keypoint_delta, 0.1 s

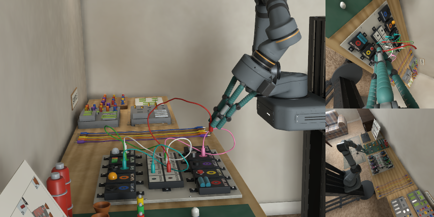R 136 320 1273, -58 80 12, -81 -55 -20, 15. Camera 515, -1 21 98, 100 3 0

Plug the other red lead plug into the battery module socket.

R503545492488494474512509483
